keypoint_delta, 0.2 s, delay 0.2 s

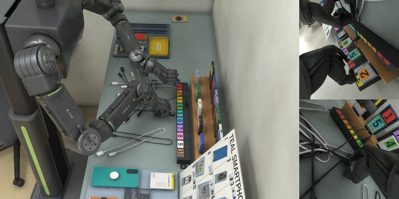R 55 1109 1010, 1 100 -6, 97 0 26, 0, tips 15 30 90, 16 47 91, 5 38 53, -8 35 47, -18 35 43. L 132 1001 1130, 98 14 12, -12 0 99, 13, tips 14 -22 90, 14 -57 92, 5 -37 62, -8 -34 55, -18 -33 50. Base. Camera 1109, 0 71 71, 100 0 0

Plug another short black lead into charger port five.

R494487481499500497500499493t501508496i502493496m500500500r500500500l500499501 L500500499500500505501500496t500500500i499500500m500500500r500500500l500500500 B500500500
